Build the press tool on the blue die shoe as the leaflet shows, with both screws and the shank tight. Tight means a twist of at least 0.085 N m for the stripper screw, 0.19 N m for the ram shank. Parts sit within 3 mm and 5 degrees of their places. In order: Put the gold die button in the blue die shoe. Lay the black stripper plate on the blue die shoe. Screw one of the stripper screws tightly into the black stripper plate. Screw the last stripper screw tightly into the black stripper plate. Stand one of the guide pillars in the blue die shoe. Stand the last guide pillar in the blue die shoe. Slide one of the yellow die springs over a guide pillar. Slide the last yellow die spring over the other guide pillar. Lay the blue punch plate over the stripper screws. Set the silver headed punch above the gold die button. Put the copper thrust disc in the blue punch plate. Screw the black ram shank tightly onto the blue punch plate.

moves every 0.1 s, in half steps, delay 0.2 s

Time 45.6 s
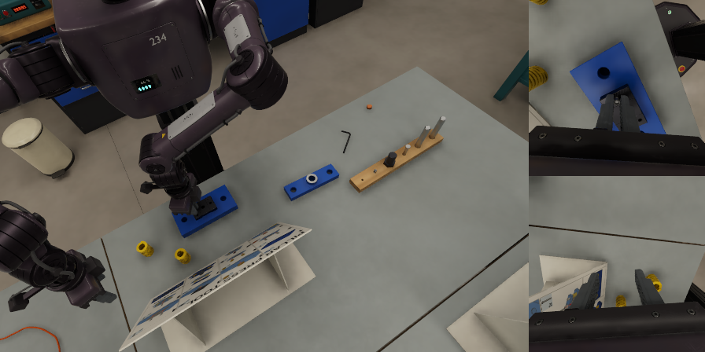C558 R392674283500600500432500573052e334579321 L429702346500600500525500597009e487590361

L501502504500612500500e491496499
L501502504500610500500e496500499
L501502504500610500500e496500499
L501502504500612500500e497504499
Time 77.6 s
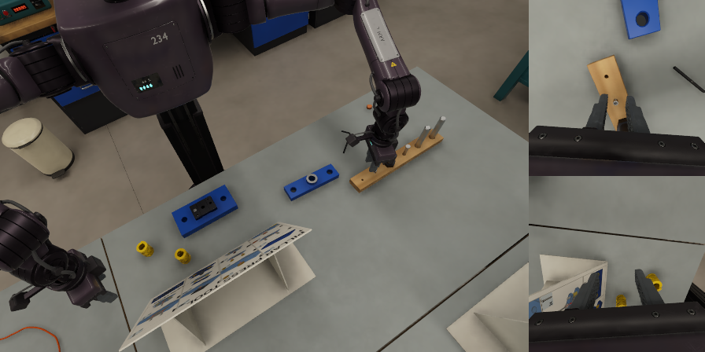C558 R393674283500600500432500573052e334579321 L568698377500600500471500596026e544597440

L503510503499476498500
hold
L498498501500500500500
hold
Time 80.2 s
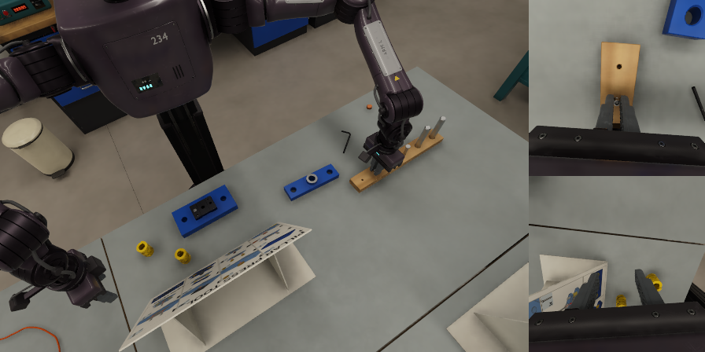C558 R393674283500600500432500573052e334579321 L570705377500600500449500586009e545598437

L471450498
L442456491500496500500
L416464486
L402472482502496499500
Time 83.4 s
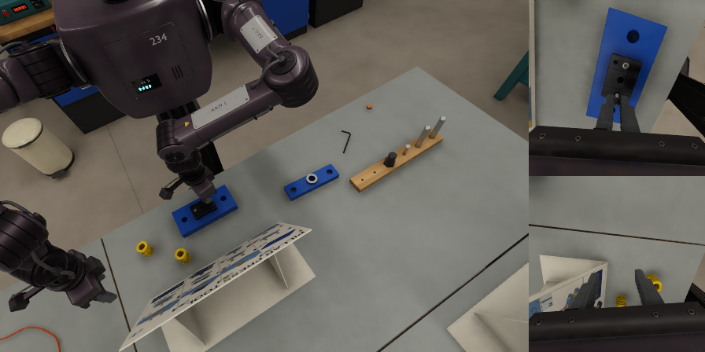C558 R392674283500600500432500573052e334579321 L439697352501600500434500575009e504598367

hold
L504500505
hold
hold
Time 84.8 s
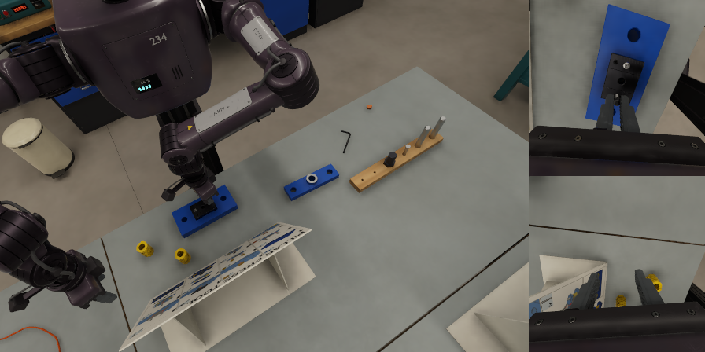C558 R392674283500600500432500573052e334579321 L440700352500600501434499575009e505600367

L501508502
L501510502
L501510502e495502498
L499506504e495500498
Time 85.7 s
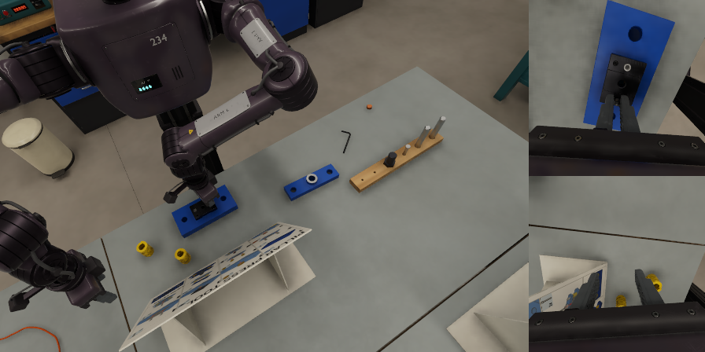C558 R392674283500600500432500573052e334579321 L440702352500600500434500575009e504600367

L501504502500606500500e482468492
L501504502500608500500
L501504502500610500500
L501504502500610500500e478468493
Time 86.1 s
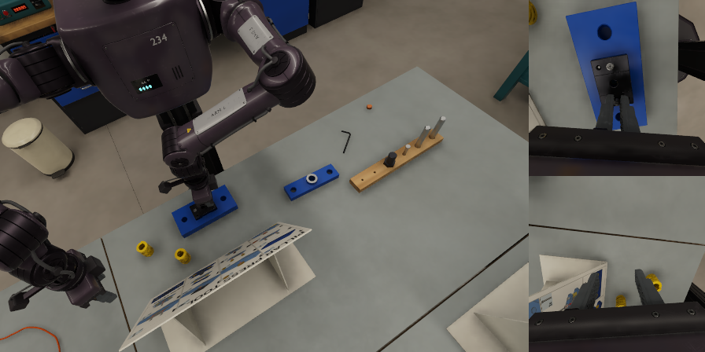C558 R392674283500600500432500573052e334580321 L440702353500600501493499600009e501594365

L501504502501610502500
L501504502499610503500
L501504502498610501500e473466495
L500502500498610501500
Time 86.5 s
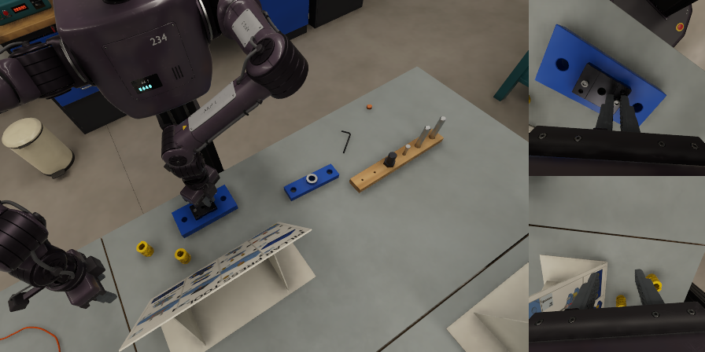C558 R392674283500600500432500573052e334579321 L440703353500600501569499572009e497587364

L500502500500610500500
L500502500500610500500e465468498
L500502500498610501500e480482499
L500502500499610503500e494492500
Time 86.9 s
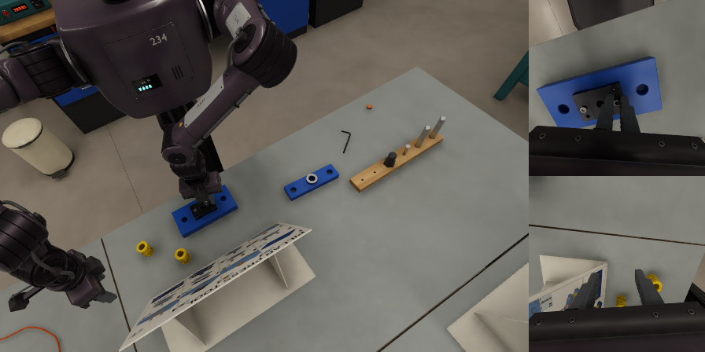C558 R392674283500600500432500573052e334579321 L440703353500600501600500498009e490579364

L500502500501608502500e497500499
L500502500498608501500e504510499
L498502501498610501500e504508499
L498502501501610502500e497502499
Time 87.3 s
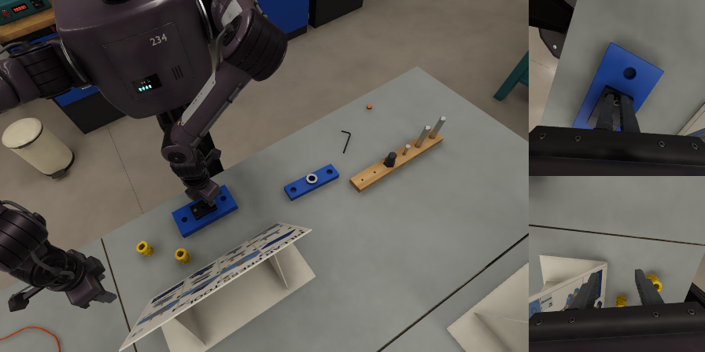C558 R392674283500600500432500573052e334579321 L440703353500600501566501425009e489578364

L498502501501610502500e497502499
L498502501498610501500e497502499
L498502501498610501500e502506499
L499502503501610502510e497504499
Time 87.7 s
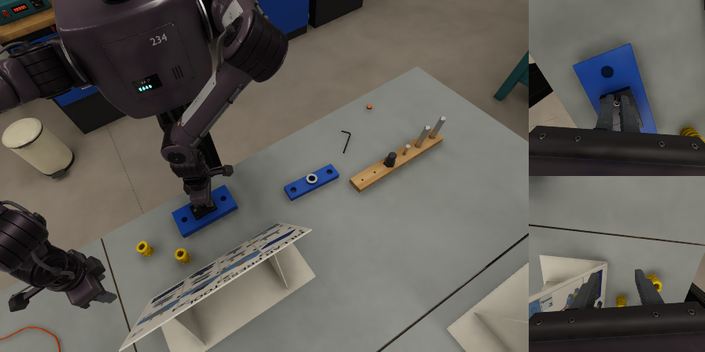C558 R392674283500600500432500573052e334579321 L440703353500600501489501401009e489578364

L499502503501610502508
L499502503500602500500
L499502503500564500500
hold
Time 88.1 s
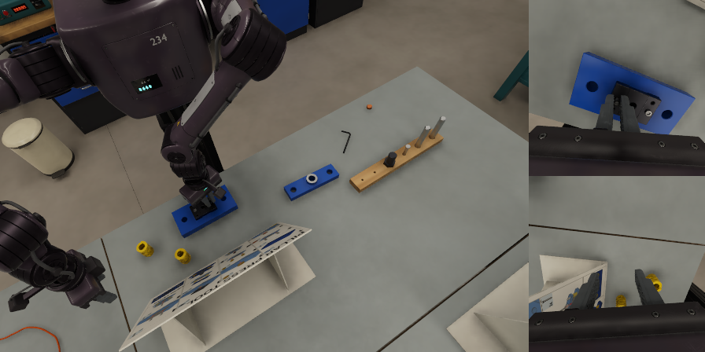C558 R393674283500600500432500573052e334579321 L440703353500600501419500441009e485575364

L503500501498504501500
hold
hold
hold
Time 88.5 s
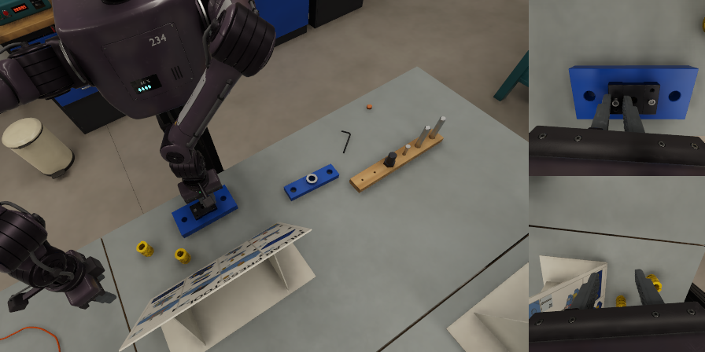C558 R392674283500600500432500573052e334579321 L440703352500600500410500457017e485574364

hold
L499498503500454500500
L501498502500410500500
L503498503500396500500
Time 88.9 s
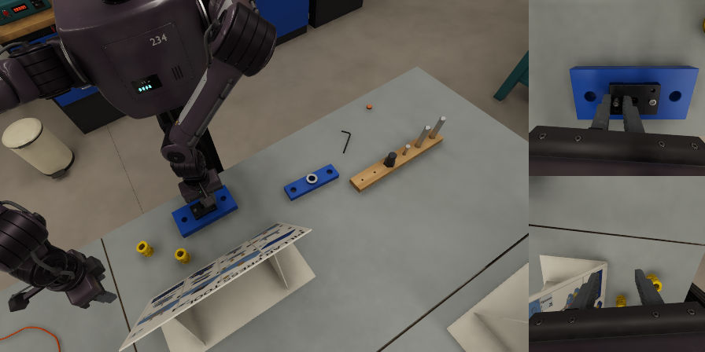C558 R392674283500600500432500573052e334579321 L440703352500600500412500453017e486575364

L503498503500396500500
L501500502500396500500
L499500503500396500500
L499498504500394500500
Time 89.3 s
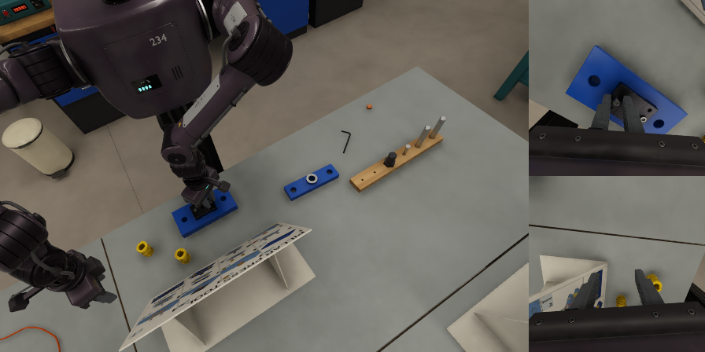C558 R393674283500600500432500573052e334579321 L440703353500600501471501404017e494583364

L501498504500394500500
L501500502499396498500
L501500502499396498500
L501498502500396500500e515532505
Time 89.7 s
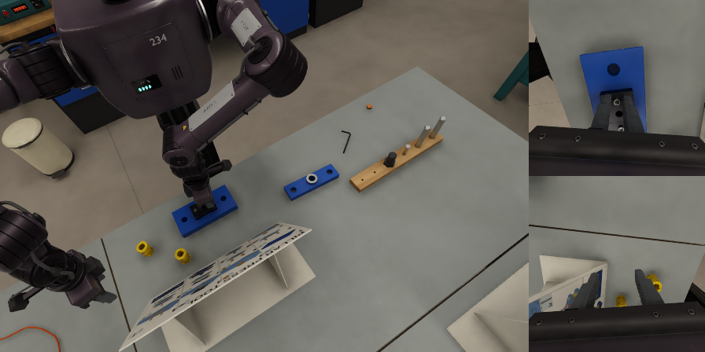C558 R392674283500600500432500573052e334579321 L440703352500600501550501413017e499591365

L501498504500394500500
L501498504499394498500
L501500502499396498500
L499500503498396501500e511528507
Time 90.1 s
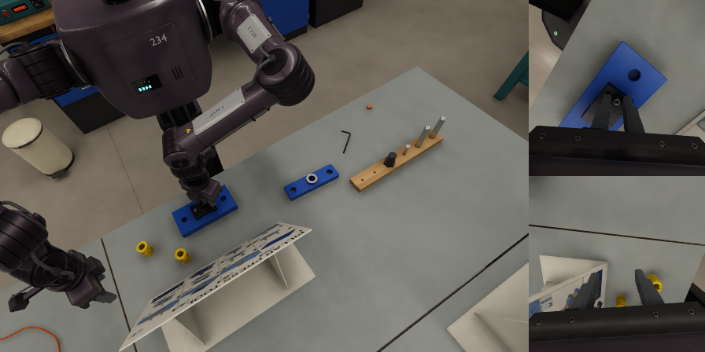C558 R392674283500600500432500573052e334579321 L440703353500600501597501475017e503598366

L499498504498396501500
L501498504500394500500
L501498502500394500500e504522505
L501500502500396500500e497500499
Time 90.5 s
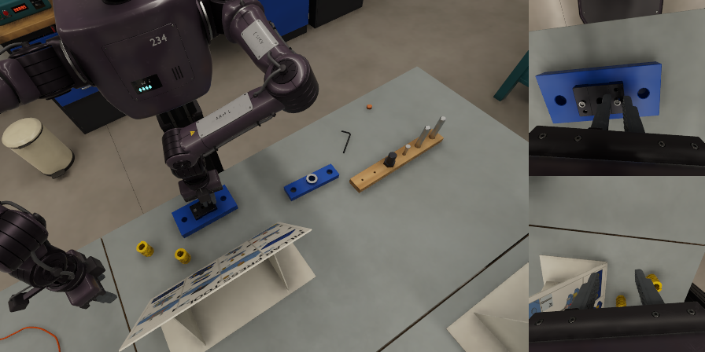C558 R392674283500600500432500573052e334579321 L440703353499600500585500552017e506605368

L501500504500396500500
L501498504502396499500e497498499
L501498504502394499500e495496498
L499498503499394498500e494492496
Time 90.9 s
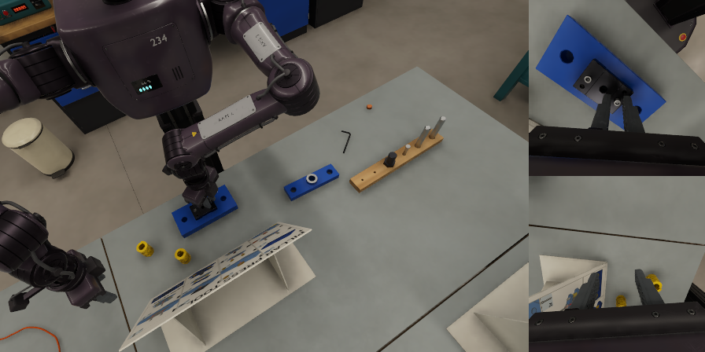C558 R392674283500600500432500573052e334579321 L440703353499600501521500598017e506606368

L501498502499394498500e497502499
L501498502500396500500e500500500
L501498502500396500483e504496501
L501498504500394500500
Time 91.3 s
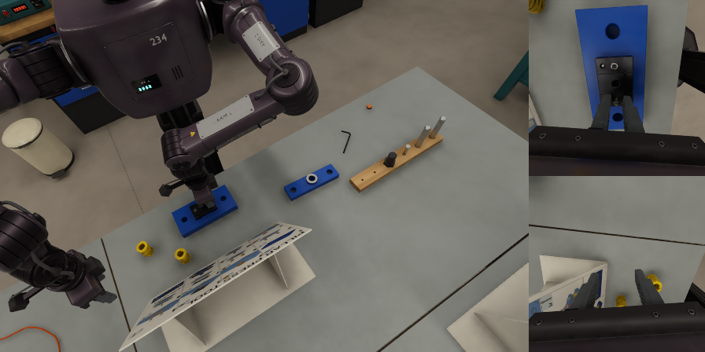C558 R392674283500600500432500573052e334579321 L440702352500600501444500583017e505605368

L501498504500402500500
L501500504500440500500
L501500504500488500500
L501500504500544500500e496482495
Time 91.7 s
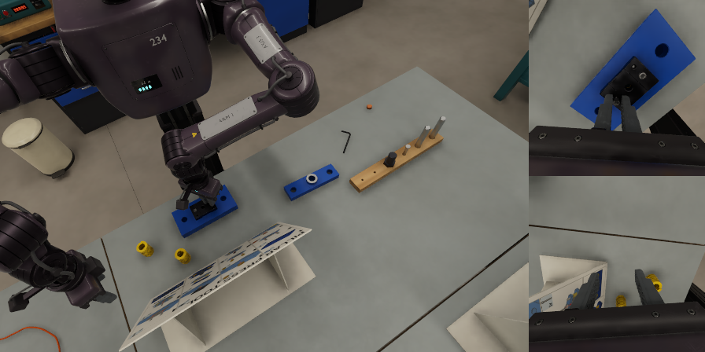C558 R392674283500600500432500573052e334579321 L440702353500600501403500524009e507609369

L501500504500588500500
L501500504500606500500
L501500504500608500500e493468492
L501500504500610500500
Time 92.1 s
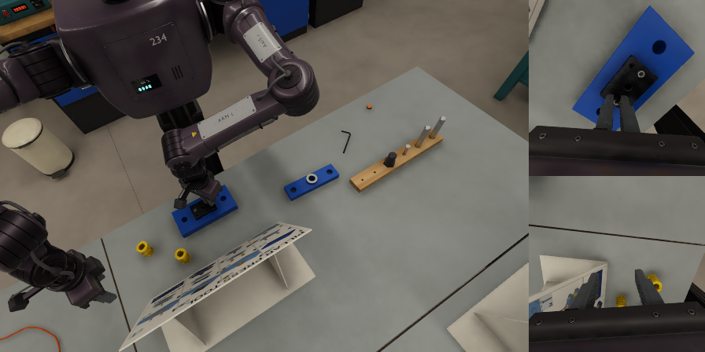C558 R392674283500600500432500573052e334579321 L440702353500600501421500561009e505604368

L501500504500610500500
L501500504500610500500e487464492
L501500504500610500500
L501500504500610500500
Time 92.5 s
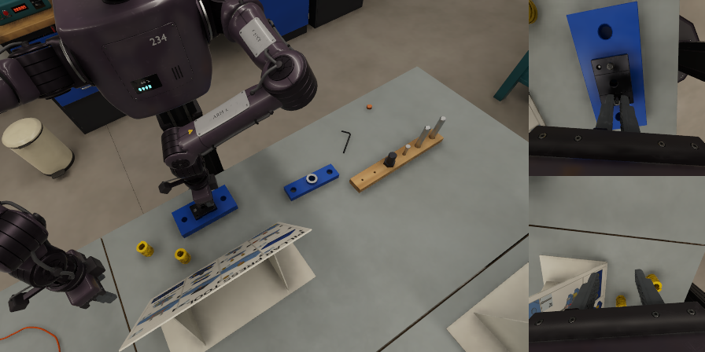C558 R392674283500600500432500573052e334579321 L440702353500600501492499600009e503597366

L501500502500608500500e478466493
L501500502500608500500
L501500502501610502500
L501500502501610502500
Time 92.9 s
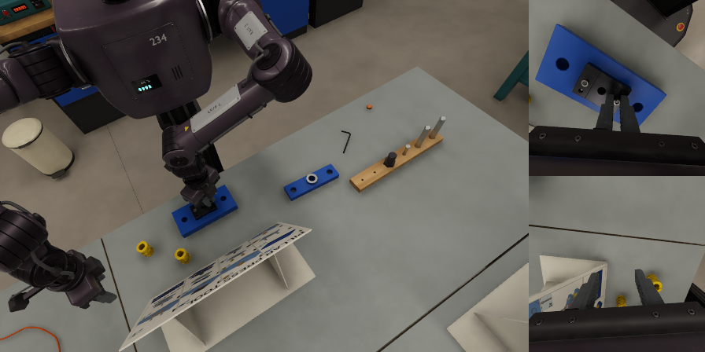C558 R392674283500600500432500573052e334579321 L440702353500600501569499573009e498589365

L501500502498608501500e471464496
L501500502498610501500
L501500502500610500500
L501500502500608500500
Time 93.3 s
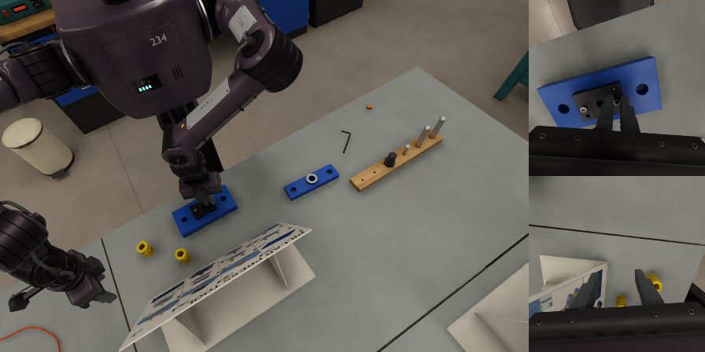C558 R393674283500600500432500573052e334579321 L440703353500600501600500497009e493581364

L501500502500608500500e485486499
L501500502500610500500e500496500
L501500502501610502500e498498501
L501500502501608502500e500500500
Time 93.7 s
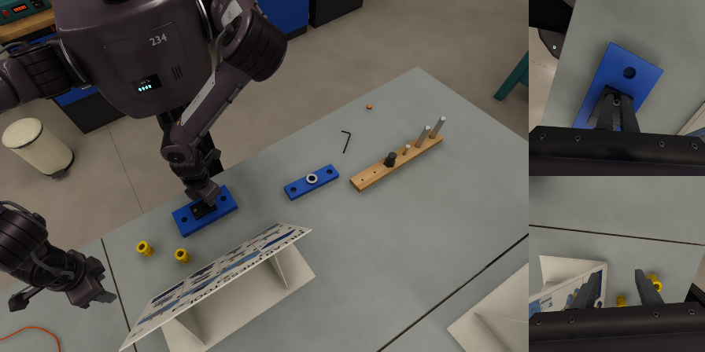C558 R392674283500600500432500573052e334579321 L440703353500600501565500424009e489578364

L501500502498608501500e506506500
L501500502498610501500e502502499
L501500502500610500500e502500499
L501500502500610500500
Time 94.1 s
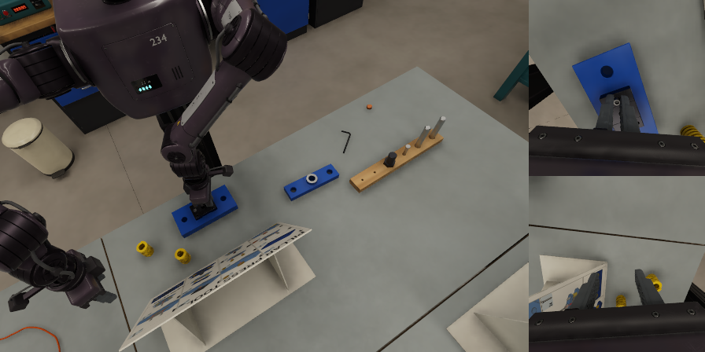C558 R392674283500600500432500573052e334579321 L440703353500600500487500401009e489577364

L501498502500610500510
L501498502500610500508
L501498502500602500500
L501498502500562500500
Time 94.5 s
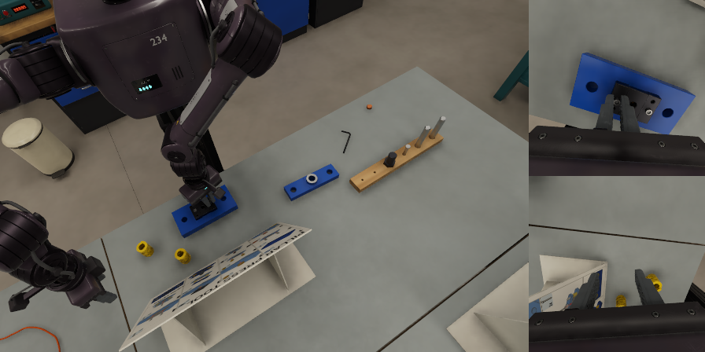C558 R392674283500600500432500573052e334579321 L440703353500600501417500444009e484573364

L501500504500520500500
hold
hold
hold
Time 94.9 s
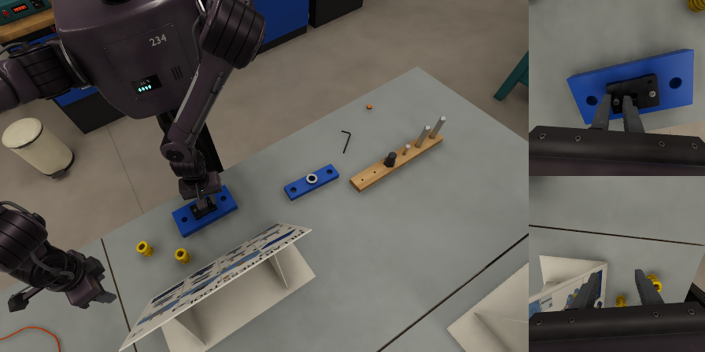C558 R392674283500600500432500573052e334579321 L440703353500600501402500479017e481571364

L501498502
hold
hold
L501498502500454500500
L501500504500408500500
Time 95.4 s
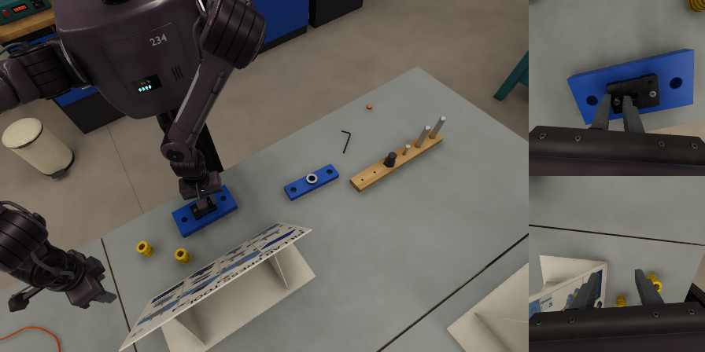C558 R392674283500600500432500573052e334579321 L440703353500600501402500478017e481571364

L501500504500392500500
L501500502500392500500
L501500502499392498500
L501498504499392498500
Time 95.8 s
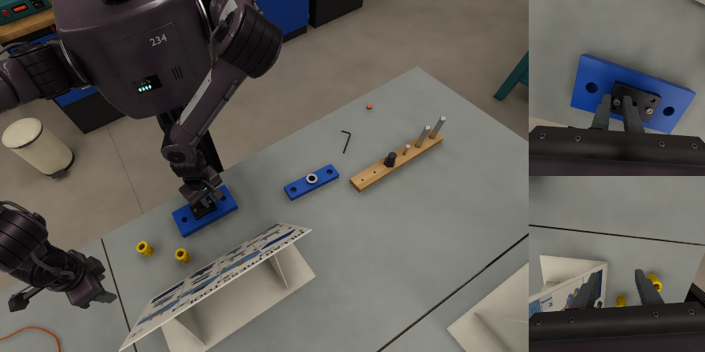C558 R393674283500600500432500573052e334579321 L440703353500600501444501417017e489578364

L501498504498392501500
L501500502498392501500
L501500502500392500500
L501500502500392500500
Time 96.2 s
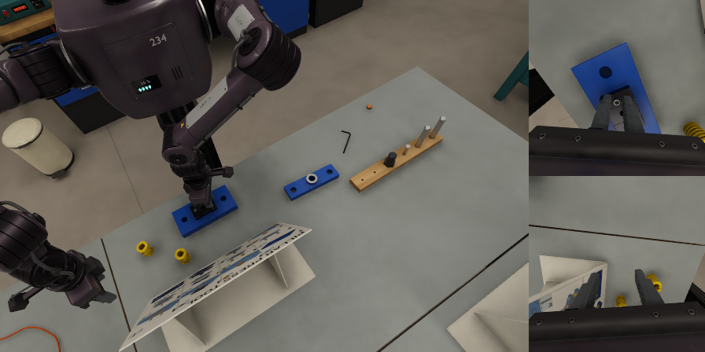C558 R392674283500600500432500573052e334579321 L440703353500600501523501403017e496586364

L501500504500392500500
L499498504499392498500e514532503
L499498504499392498500
L501500502500392500500
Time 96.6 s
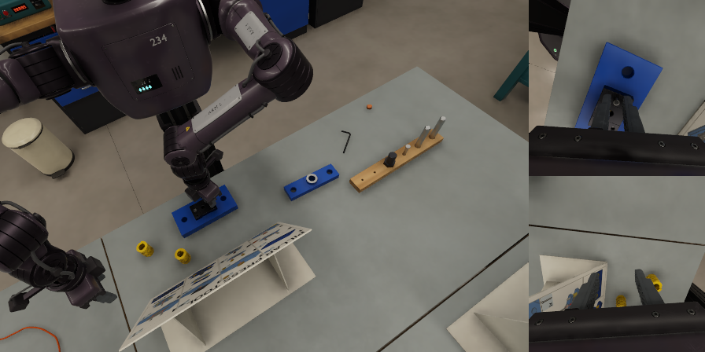C558 R393674283500600500432500573052e334579321 L440703353500600501588500452017e501594366

L501500502500392500500
L501500504500392500500e508528505
L501498504500392500500
L501498502499392498500
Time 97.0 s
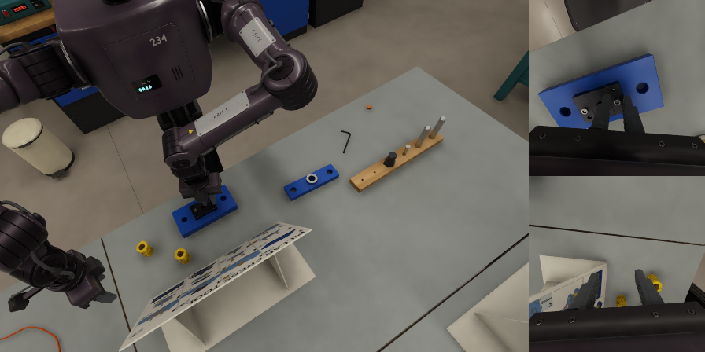C558 R392674283500600500432500573052e334579321 L440703353500600501595500532017e504601367

L501500502500392500500
L501500502500392500500e501508502
L501500504500390500500e497498499
L499498504499390498500e494492496
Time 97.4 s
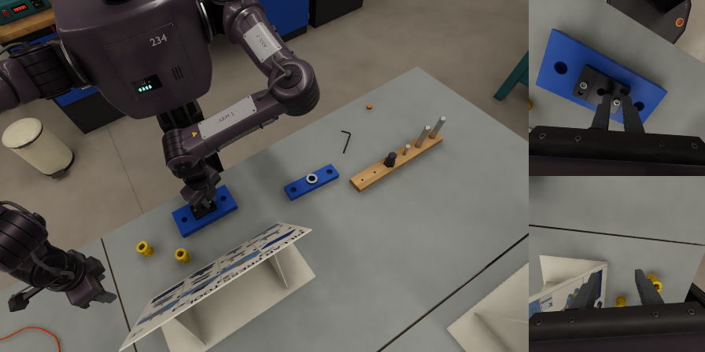C558 R392674283500600500432500573052e334579321 L440703353500600501540500591017e506606368

L499498504500392500500e497500499
L501498502500392500500e500500500
L503500503500392500500e498504501
L501498502500392500483e503502501
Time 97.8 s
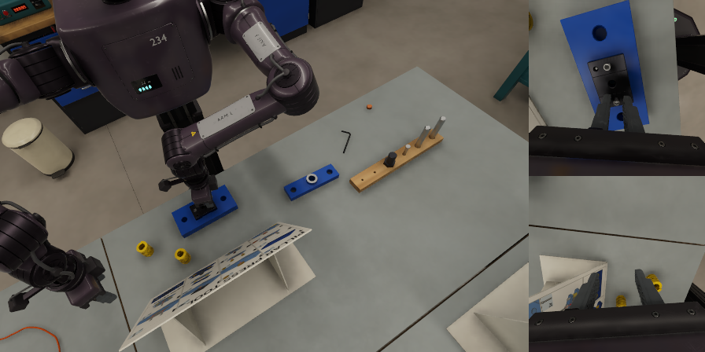C558 R392674283500600500432500573052e334579321 L440703353500600501459499591017e506605368

L501498502500392500500e500502500
L501500502500398500500e498508501
L499500503500438500500
L501500502500486500500
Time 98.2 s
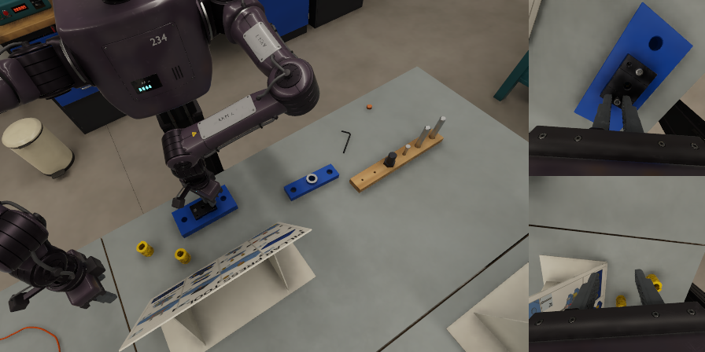C558 R392674283500600500432500573052e334579321 L440703353500600501406500534009e506606368

L501500502500542500500
L501500502500588500500e495472493
L501500502500608500500
L501500502500610500500
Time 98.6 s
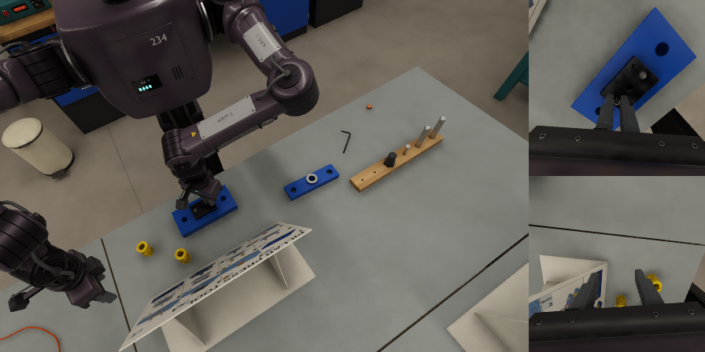C558 R392674283500600500432500573052e334579321 L440703353500600501417499556009e505604368

L501500502501608502500
L501500502499608503500
L501500502498610501500
L501500502498610501500
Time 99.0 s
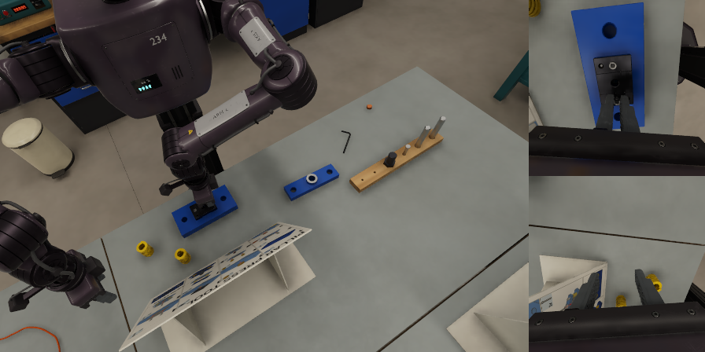C558 R392674283500600500432500573052e334579321 L440703353500600501486499599009e503598366

L501500502500610500500
L501500504500610500500
L501500504498608501500e479464495
L501500504498608501500
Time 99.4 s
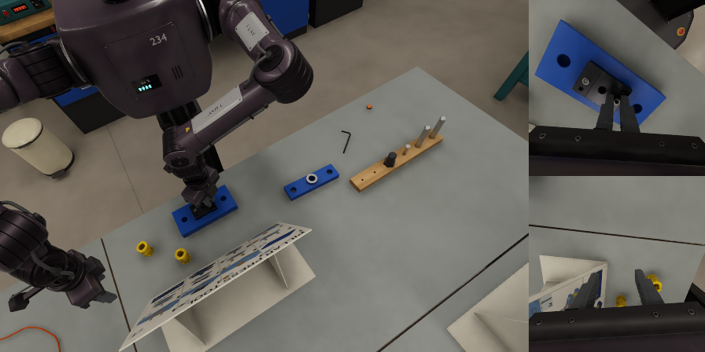C558 R392674283500600500432500573052e334579321 L440703353500600501565499576009e500592365

L501500504500610500500
L501500504500610500500e471462496
L501500504500610500500
L501500504500608500500
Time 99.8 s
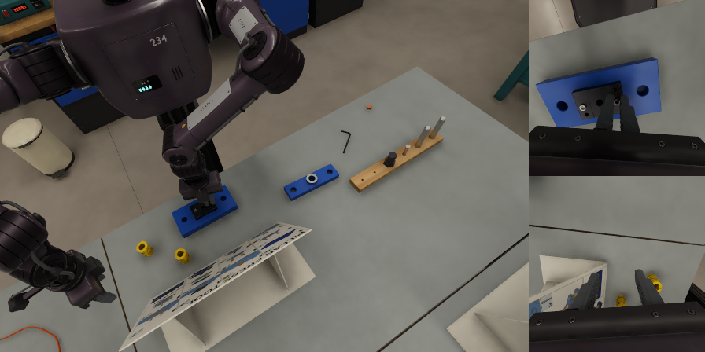C558 R392674283500600500432500573052e334579321 L440703353500600501600500503009e494583364

L501500504500608500500
L501500504500610500500e487490498
L501500504500610500500e497500499
L501500504500610500500e502504499
